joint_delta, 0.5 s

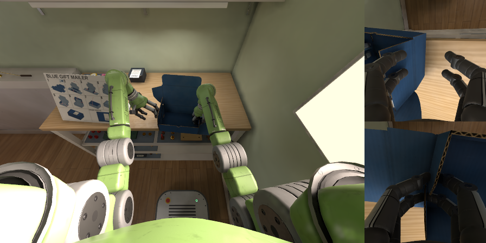R joints -10 0 71 32 46 -129 -36, 557 -114 891, 3 0 -100, -4 100 0, 0, tips 20 3 143, 18 17 146, -18 7 139, -18 -7 139. L joints 10 2 78 33 91 -157 -27, 543 187 980, -3 -36 -93, 8 93 -36, 63, tips 18 40 147, 18 -39 146, -18 -40 147, -18 40 146. Torso joints 705. Base. Head 0 55. Camera 105 1 1540, 57 0 -82, 0 -100 0

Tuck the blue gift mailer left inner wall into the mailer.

R500502496500497503498500t500508495i500489496m500489494r500511494 L347471454598299531554502t500500500i500499500m500499500r500500500
